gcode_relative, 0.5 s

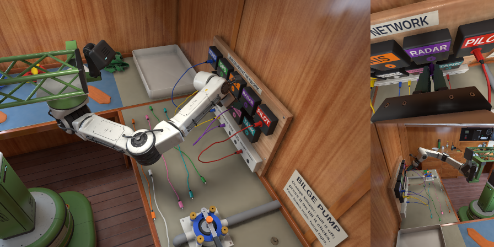R 987 -134 1143, 74 0 -67, 0 -100 0, 14. Base. Camera 453 -827 1865, 28 64 -71, 94 -34 5

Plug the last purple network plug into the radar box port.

G91 G1 X10.0 Y-0.5 Z0.1 A0.0 B0.0 C0.0 S0.0
